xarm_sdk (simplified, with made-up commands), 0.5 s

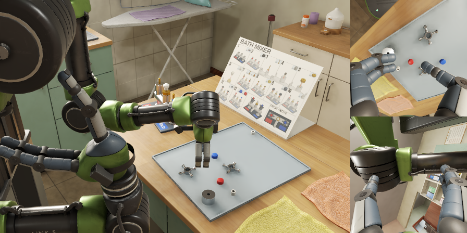R 76 -220 1404, -72 3 69, -69 2 -72, 126, tips 0 -75 146, 12 74 147, -12 74 147. L 397 186 977, 0 1 -100, 16 99 1, 47, tips 0 33 129, 12 -31 131, -12 -31 131. Base. Camera 220 -660 1666, 10 84 -53, 99 -11 0
right.set_servo_cartesian([75.9, -220.3, 1404.1, -46.1, 0.1, 87.9])
right.set_gripper_position(850)
right.move_thumb(0.0, -74.9, 145.6)
right.move_index(11.5, 73.7, 146.7)
right.move_middle(-11.5, 73.7, 146.7)
left.set_servo_cartesian([396.7, 185.7, 977.1, 179.2, -0.2, 170.7])
left.set_gripper_position(316)
left.move_thumb(0.0, 32.7, 129.5)
left.move_index(11.5, -31.2, 130.5)
left.move_middle(-11.5, -31.3, 130.8)
base.move(0.0, 0.0, 0.0)

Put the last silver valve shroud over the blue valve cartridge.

right.set_servo_cartesian([76.1, -220.6, 1404.0, -46.0, 0.2, 87.9])
right.move_index(11.5, 73.6, 146.8)
right.move_middle(-11.5, 73.6, 146.8)
left.set_servo_cartesian([410.2, 113.7, 936.1, 180.0, 0.1, 162.9])
left.set_gripper_position(319)
left.move_thumb(0.0, 33.0, 129.5)
left.move_index(11.5, -31.8, 130.5)
left.move_middle(-11.5, -31.9, 130.8)
base.move(0.0, -0.1, 0.0)
